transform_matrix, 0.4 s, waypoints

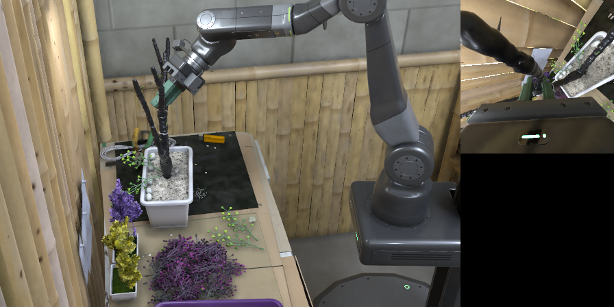R 683 -52 1057, 65 44 -62, -40 -49 -77, 17. Base. Camera 475 1307 1906, 2 -81 -59, -100 -2 0
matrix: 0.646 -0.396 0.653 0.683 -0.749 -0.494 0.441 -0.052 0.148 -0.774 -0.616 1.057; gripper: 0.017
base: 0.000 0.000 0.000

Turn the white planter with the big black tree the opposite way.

matrix: 0.646 -0.397 0.652 0.682 -0.750 -0.487 0.447 -0.053 0.140 -0.778 -0.613 1.064; gripper: 0.000
